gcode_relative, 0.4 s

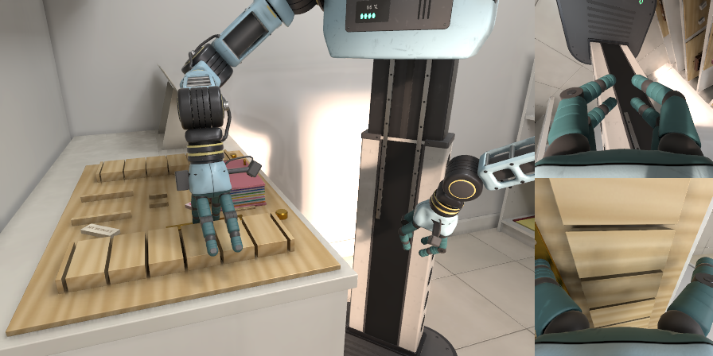R 473 -170 826, 13 16 -98, 61 76 20, 112, tips 19 -94 113, 19 92 114, -19 95 113, -19 -93 114. L 73 86 697, -31 -35 -88, 22 -93 29, 19, tips 19 18 131, 19 -18 131, -19 -18 131, -19 18 131. Base. Camera 894 213 1140, -79 -51 -34, -54 84 -2

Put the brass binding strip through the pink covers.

T1 G91 G1 X7.0 Y-15.8 Z0.1
T1 M100 (ring) 0.0 -1.0 -0.7
T2 G91 G1 X0.0 Y0.3 Z0.0 A0.0 B0.0 C0.0 S19.9
